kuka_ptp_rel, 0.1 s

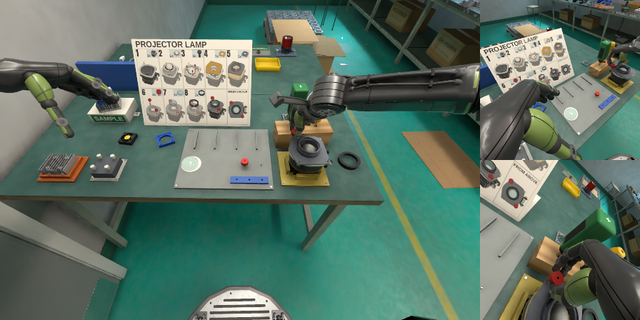R joints 109 38 -122 102 61 -55 82, 561 -177 118, 0 0 -100, 100 -8 0, 19, tips 15 30 124, 24 64 125, 6 64 125, -10 40 65, -21 39 59. L joints 54 71 -26 100 111 -79 17, 440 293 287, -21 -54 -82, -93 36 1, 96, tips 15 12 123, 21 -106 124, 4 -106 125, -13 -107 122, -28 -104 102. Torso joints 398. Base. Head -1 51. Camera 99 0 553, 63 -1 -78, -2 -100 0

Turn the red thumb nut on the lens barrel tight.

R: PTP_REL {A1 -0.10, A2 -2.81, A3 -0.02, A4 -1.41, A5 1.37, A6 -5.29, A7 7.84}
R: GRIP(1.9)
R: SET_thumb({thumb_x 0.4, thumb_y 1.7, thumb_z -0.6})
R: SET_index({index_x -0.2, index_y -1.1, index_z -0.2})
R: SET_middle({middle_x 0.0, middle_y -1.2, middle_z -0.2})
